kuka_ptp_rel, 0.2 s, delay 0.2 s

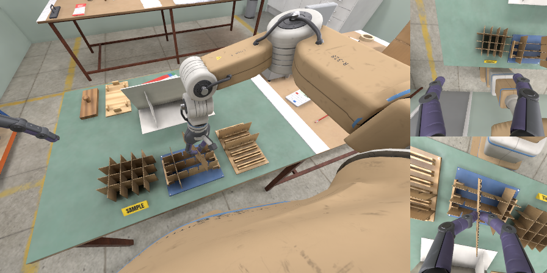R joints 91 15 -107 99 -71 -2 73, 361 -128 165, 0 5 -100, -19 98 4, 0, tips 0 -7 145, 0 7 146. L joints 141 26 -126 102 -72 41 -112, 384 256 415, 0 0 -100, 0 -100 0, 126, tips 0 75 146, 0 -74 147. Torso joints 601. Base. Head -25 55. Camera 83 -30 680, 52 -24 -82, -42 -91 0

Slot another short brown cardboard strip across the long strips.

R: PTP_REL {A1 -1.12, A2 -2.40, A3 0.12, A4 -2.95, A5 0.07, A6 -0.40, A7 2.18}
R: GRIP(0.1)
